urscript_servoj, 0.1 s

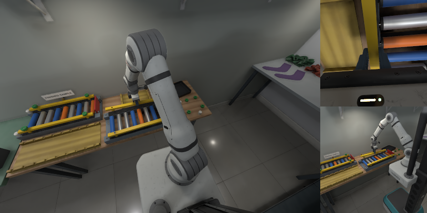R joints -17 36 107 0 37 105, 558 152 97, 1 0 -100, -100 -4 -1, 22. Torso joints 523. Base. Camera -8 128 741, 59 -17 -79, -28 -96 0
servoj([-0.2992, 0.6255, 1.8621, -0.0083, 0.6431, 1.8361])
rq_move(205)
set_torso([0.523])
set_base([0.000, 0.000, 0.0000])

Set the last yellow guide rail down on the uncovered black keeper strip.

servoj([-0.3040, 0.6597, 1.8579, -0.0211, 0.6183, 1.8513])
rq_move(171)
set_torso([0.521])
set_base([0.000, 0.000, 0.0006])
